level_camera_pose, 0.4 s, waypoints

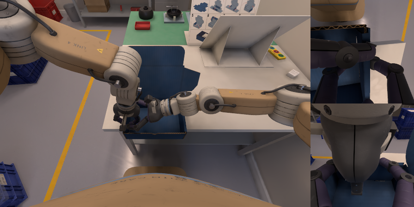R -110 450 244, -93 36 0, 0 0 100, 71, tips 0 -46 146, 0 42 146. L -118 505 236, -16 99 -1, -99 -16 0, 3, tips 0 9 143, 0 -11 144. Base. Head 0 56. Camera 1337, 0 83 56, 100 0 0
R472612311407536500500500600071t500500500i500500500 L471626309484599499401484500003t500500500i500500500 B500500500 E500500

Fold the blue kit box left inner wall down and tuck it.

R473614311407537500500500600045t500510499i500490499 L471626309484599499401484500000t500478487i500532481 E501500
